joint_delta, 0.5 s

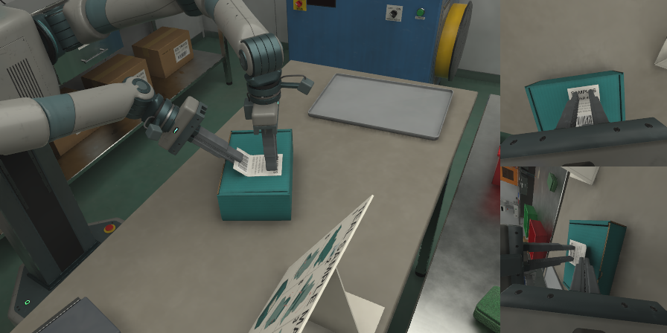R joints 103 7 -109 102 -134 58 -2, 695 152 952, 68 36 -65, -57 -30 -76, 0. L joints 107 20 -117 61 114 -80 63, 767 189 943, 1 0 -100, 47 -88 0, 25. Torso joints 620. Base. Camera 1211 -463 1580, -48 61 -64, 83 54 -10

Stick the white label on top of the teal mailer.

R500499500500501500500514 L516519494591497524561500 T501 B500500500
